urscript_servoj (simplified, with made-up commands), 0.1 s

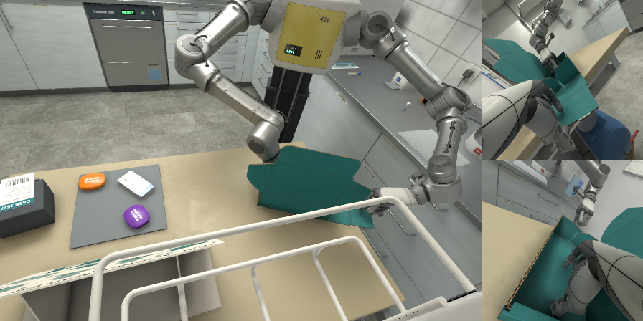R joints 71 38 -84 94 90 -38 -19, 626 5 17, 0 0 -100, 11 99 0, 46, tips 12 8 133, 16 93 134, 7 47 80, -11 44 71. L joints 42 59 -46 82 122 -57 -80, 640 296 6, 13 -27 -95, -8 96 -28, 17, tips 16 -27 122, 18 -73 124, 6 -47 80, -11 -44 71. Torso joints 808. Base. Camera 1180 -131 686, -70 -3 -72, -16 98 12
right: servoj([1.2397, 0.6618, -1.4608, 1.6392, 1.5654, -0.6685, -0.3363])
right: rq_move(142)
right: set_thumb([0.012, 0.008, 0.133])
right: set_index([0.016, 0.093, 0.134])
right: set_middle([0.007, 0.047, 0.080])
right: set_ring([-0.011, 0.044, 0.071])
left: servoj([0.7244, 1.0308, -0.8112, 1.4242, 2.1290, -0.9980, -1.3952])
left: rq_move(213)
left: set_thumb([0.016, -0.027, 0.122])
left: set_index([0.018, -0.073, 0.124])
left: set_middle([0.006, -0.047, 0.080])
left: set_ring([-0.011, -0.044, 0.071])
set_torso([0.808])
set_base([0.000, 0.000, 0.0000])

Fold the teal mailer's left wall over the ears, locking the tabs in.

right: servoj([1.2194, 0.6437, -1.4693, 1.6076, 1.5688, -0.6605, -0.3628])
right: rq_move(147)
right: set_thumb([0.013, 0.013, 0.134])
right: set_index([0.016, 0.098, 0.134])
right: set_middle([0.007, 0.047, 0.079])
left: servoj([0.7342, 1.0298, -0.8135, 1.4330, 2.1248, -0.9964, -1.3767])
left: rq_move(214)
set_torso([0.806])
